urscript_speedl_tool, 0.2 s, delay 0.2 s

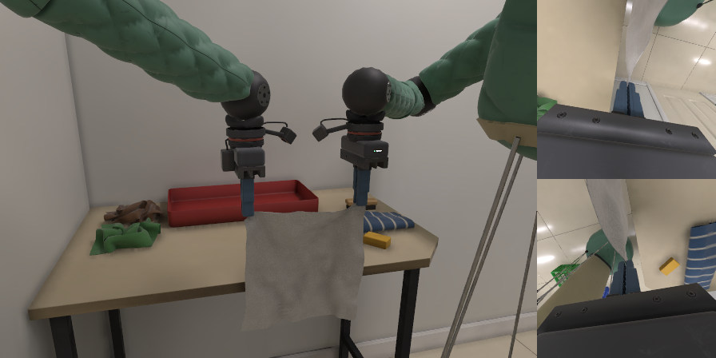R 183 246 708, 1 100 -3, -22 3 98, 2. L -40 249 659, 1 100 -3, 21 -3 -98, 2. Base. Camera 417, 0 28 96, 100 0 0

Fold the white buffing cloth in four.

speedl(in_tool([0.000, 0.067, 0.086, -0.05, -0.01, 0.01]), a=5) # right
rq_move(255) # right
speedl(in_tool([0.000, -0.066, 0.088, 0.05, 0.01, 0.00]), a=5) # left
rq_move(255) # left
set_base([0.000, 0.000, 0.00])
